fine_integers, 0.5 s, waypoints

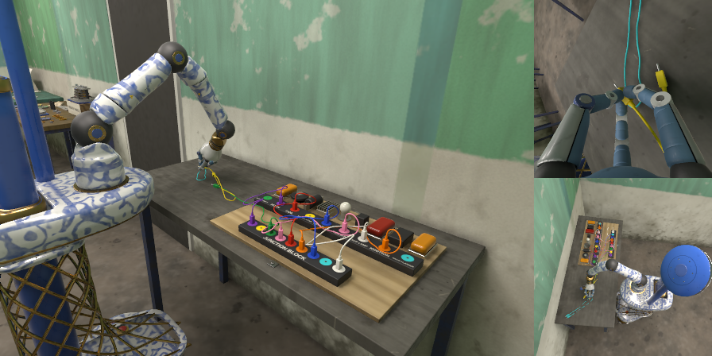R 517 125 62, -2 66 -75, 18 -74 -65, 5, tips 0 -7 144, 12 2 146, -12 4 146. Base. Camera -262 -1070 558, 65 66 -37, 72 -70 1
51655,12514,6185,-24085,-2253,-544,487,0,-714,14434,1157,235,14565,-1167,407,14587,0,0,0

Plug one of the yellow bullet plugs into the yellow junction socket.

51498,12029,13758,-22602,-6613,-2548,0,0,40,13968,-472,-250,13686,353,-192,13690,1,-5,-3
